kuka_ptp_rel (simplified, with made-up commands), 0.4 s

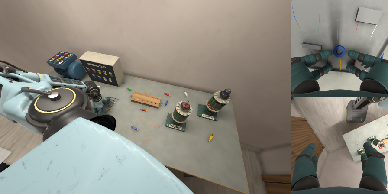R joints 24 145 4 91 -33 115 94, 272 -387 590, 0 0 -100, 0 100 0, 112, tips 19 -66 131, 19 66 131, -19 66 131, -19 -66 131. L joints 79 115 -129 113 -109 44 33, 183 503 -2, 0 0 -100, 89 46 0, 31, tips 19 24 109, 19 -24 109, -19 -24 109, -19 24 109. Torso joints 774. Base. Head 42 54. Camera 105 50 645, 44 39 -81, 67 -74 0

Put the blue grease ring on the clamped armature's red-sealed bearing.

L: GRIP(20.3)
L: SET_thumb({thumb_x 0.0, thumb_y -6.4, thumb_z 0.8})
L: SET_index({index_x 0.0, index_y 5.1, index_z 0.0})
L: SET_middle({middle_x 0.0, middle_y 5.5, middle_z 0.5})
L: SET_ring({ring_x 0.0, ring_y -5.6, ring_z 0.8})
